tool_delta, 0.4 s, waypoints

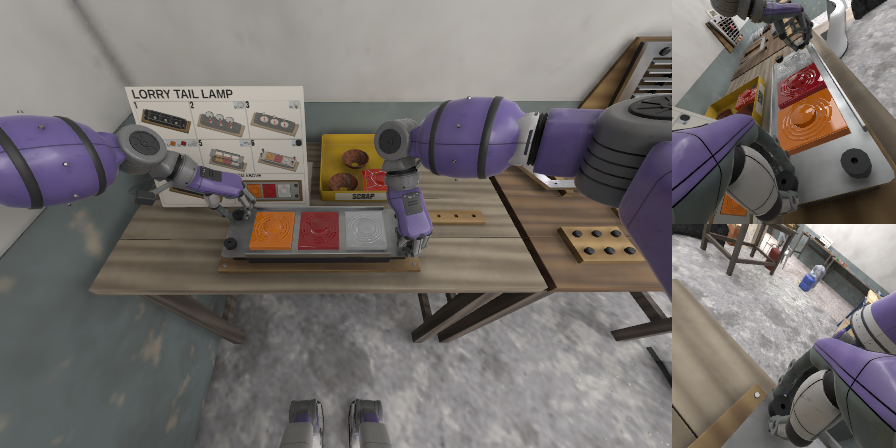R 157 456 280, 0 100 1, 28 0 -96, 19, tips 15 29 124, 23 63 125, 6 62 124, -11 43 56. L -238 457 357, 0 100 -1, -96 0 -27, 18, tips 16 -30 124, 23 -63 125, 5 -63 125, -10 -43 56. Base. Head 0 54. Camera 515, 0 81 58, 100 0 0

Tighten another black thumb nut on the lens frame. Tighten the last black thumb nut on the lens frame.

R501501500500500604485t504522493i499489497m500495497r500500500 L499500500500500601485t498480493i498511496m501510496r500500500 B500500500 E500499
